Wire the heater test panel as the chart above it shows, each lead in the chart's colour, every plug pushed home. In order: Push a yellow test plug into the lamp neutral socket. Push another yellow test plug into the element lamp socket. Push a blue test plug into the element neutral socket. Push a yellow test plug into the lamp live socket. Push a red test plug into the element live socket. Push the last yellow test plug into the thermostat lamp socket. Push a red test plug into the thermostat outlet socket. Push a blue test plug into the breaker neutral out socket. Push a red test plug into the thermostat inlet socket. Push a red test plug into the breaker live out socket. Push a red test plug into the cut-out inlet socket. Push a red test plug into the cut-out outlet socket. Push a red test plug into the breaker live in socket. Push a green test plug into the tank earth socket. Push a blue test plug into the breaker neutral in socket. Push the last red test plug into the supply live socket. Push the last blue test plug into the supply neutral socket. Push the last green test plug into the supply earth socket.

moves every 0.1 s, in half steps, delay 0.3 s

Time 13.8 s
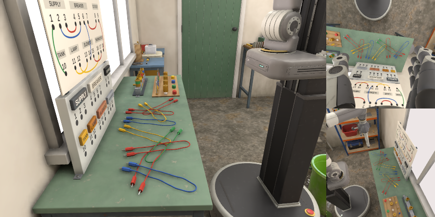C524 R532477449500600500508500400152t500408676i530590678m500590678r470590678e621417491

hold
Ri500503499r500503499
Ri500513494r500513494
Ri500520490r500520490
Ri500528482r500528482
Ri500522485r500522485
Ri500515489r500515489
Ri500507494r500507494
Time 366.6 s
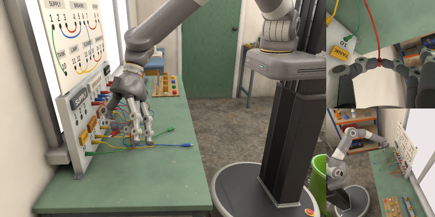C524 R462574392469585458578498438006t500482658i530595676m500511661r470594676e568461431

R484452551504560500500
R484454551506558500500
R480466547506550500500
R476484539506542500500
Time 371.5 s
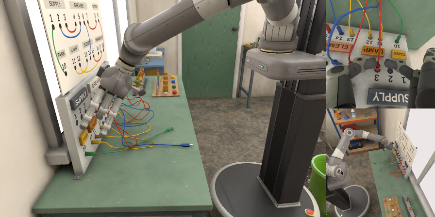C524 R443574416445584498509503400016t500479658i530617663m500518660r470622660e572478417

Rt500504497i500499500m500493496r500501499
Rt500502500i500500499m500499500r500503497
Rt500503498i500499501m500493497r500502498
Rt500500501i500504497m500502502r500504496
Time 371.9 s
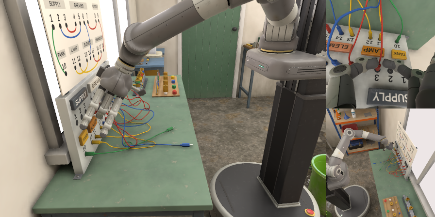C524 R443574416445584498509504400005t500484658i530624658m500513659r470621660e572478417

R494498500i500503497
R488498499t500503501i500503497m500498502
R484500501t500502500i500503497
R484500499t500499500m500495500
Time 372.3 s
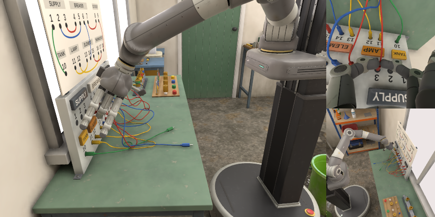C524 R442573415445584498509504400003t500485658i530622660m500511659r470620661e572479417

R480496499t500503498i500504497m500494496r500504496
R474498499t500511494i500500499m500483489r500501499
R472498499t500518490i500496503m500475481r500498502
R468496497t500519489i500492506m500472480r500495504
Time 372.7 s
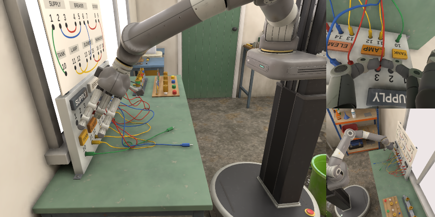C524 R441574415446584498509504400001t500485657i530621660m500509660r470620661e570480418

Ri500492506r500494505
Ri500492506r500493505
Ri500492505r500494504
Ri500492505
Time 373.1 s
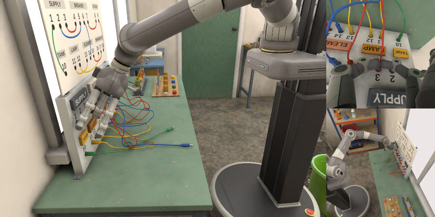C524 R440574416446584498509504400000t500487656i530615664m500508658r470615665e569481418

Ri500493504m500474482r500502499
R478496497t500511493i500501500m500482488r500504497
R482496497t500499499i500512492m500499498r500513491
R490496498t500490502i500518487m500512502r500518486
